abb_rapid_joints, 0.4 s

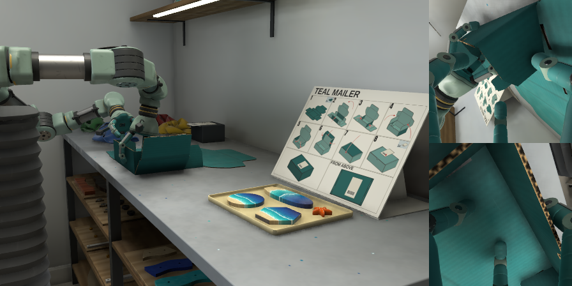R joints 91 13 -106 76 -102 97 91, 498 -41 23, -24 1 -97, -47 87 13, 68, tips 0 -41 146, 37 21 147, -36 21 146. L joints 39 32 -26 88 -109 98 90, 516 106 73, 0 -89 -45, 1 45 -89, 82, tips 0 49 147, 43 -24 147, -43 -25 147. Torso joints 361. Base. Camera 83 -1383 330, 45 88 -18, 89 -46 0
T_ROB_R: MoveAbsJ [91.1,12.6,-106.3,76.0,-101.7,96.9,91.1], vmax, fine, tool0;
T_ROB_R: g_MoveTo 67.8;
T_ROB_R: Set_thumb [0.0,-41.4,146.3];
T_ROB_R: Set_index [36.6,21.4,146.7];
T_ROB_R: Set_middle [-36.4,20.9,146.5];
T_ROB_L: MoveAbsJ [39.5,32.0,-26.2,88.4,-109.3,97.7,89.6], vmax, fine, tool0;
T_ROB_L: g_MoveTo 82.4;
T_ROB_L: Set_thumb [0.0,49.0,146.7];
T_ROB_L: Set_index [42.6,-24.3,146.9];
T_ROB_L: Set_middle [-42.9,-24.6,146.6];
Set_torso [360.9];
Set_base [0.0,0.0,0.0];

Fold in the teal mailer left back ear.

T_ROB_R: MoveAbsJ [89.8,11.7,-107.1,73.7,-101.5,97.0,89.4], vmax, fine, tool0;
T_ROB_R: g_MoveTo 79.4;
T_ROB_R: Set_thumb [0.0,-44.8,147.8];
T_ROB_R: Set_index [31.8,17.2,145.7];
T_ROB_R: Set_middle [-55.5,26.4,148.3];
T_ROB_L: MoveAbsJ [43.5,34.4,-24.3,76.8,-108.8,96.1,86.9], vmax, fine, tool0;
T_ROB_L: g_MoveTo 80.3;
T_ROB_L: Set_thumb [0.0,48.0,146.7];
T_ROB_L: Set_index [41.6,-24.4,146.9];
T_ROB_L: Set_middle [-41.9,-24.6,146.6];
